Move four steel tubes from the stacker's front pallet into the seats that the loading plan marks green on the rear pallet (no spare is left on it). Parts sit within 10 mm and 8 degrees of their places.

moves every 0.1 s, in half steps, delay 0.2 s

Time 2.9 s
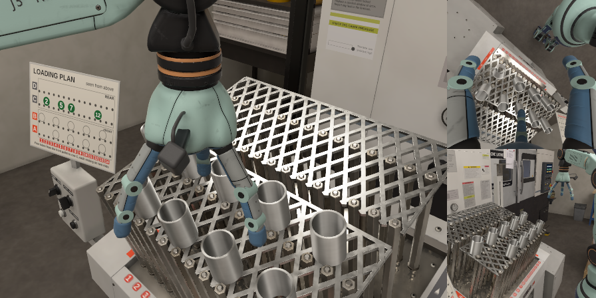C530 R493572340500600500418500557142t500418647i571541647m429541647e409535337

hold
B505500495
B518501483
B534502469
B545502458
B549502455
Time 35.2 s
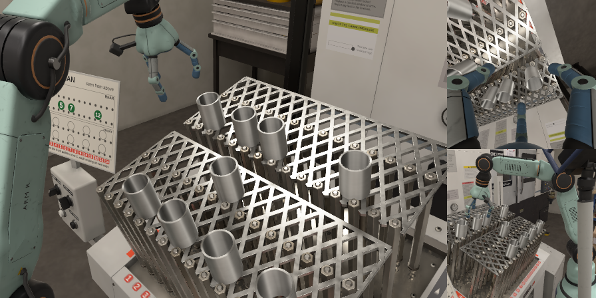C530 R469584473522595520524474594100t500442646i550529647m450529646e433541379

R500500502
hold
hold
hold
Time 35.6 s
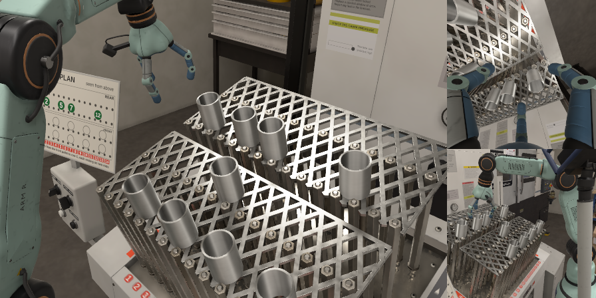C530 R467584471521596520525475594100t500442646i550529647m450529646e431539376

hold
hold
hold
hold
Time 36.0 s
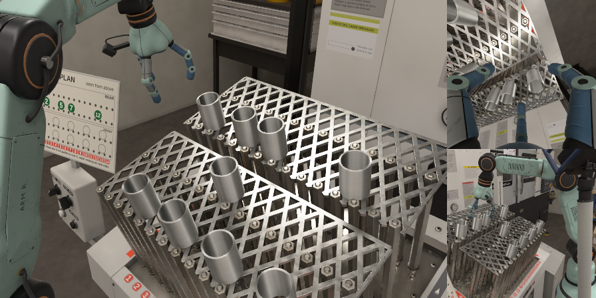C530 R467584471521596520525475594100t500442646i550529647m450529646e432540376

hold
hold
hold
hold
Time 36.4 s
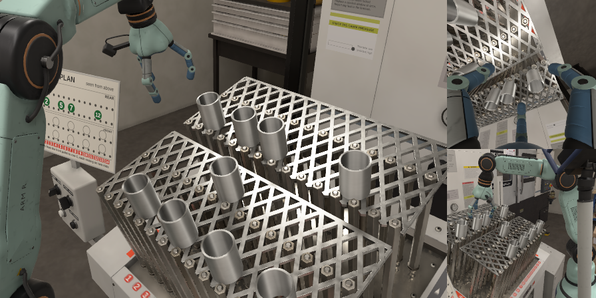C530 R467584471521596520525475594100t500442646i550529647m450529646e432540376

done
